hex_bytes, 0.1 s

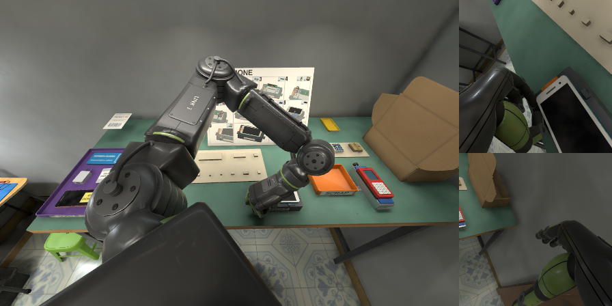R 472 63 -34, 0 100 0, 79 0 62, 96, tips 15 -12 123, 21 106 124, 4 106 125, -13 107 122, -28 104 102. L 95 451 210, 11 98 -16, 99 -11 1, 2, tips 18 -34 107, 19 -56 108, 7 -45 64, -10 -43 57, -22 -41 52. Base. Head 52 46. Camera 482, 0 72 69, 100 0 0

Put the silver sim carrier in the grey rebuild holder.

8008008008008008000008008008008008008008008008008008008008008008008057FF7FE800800800FF4800800800800800800800800800800800800800800800800800800800800
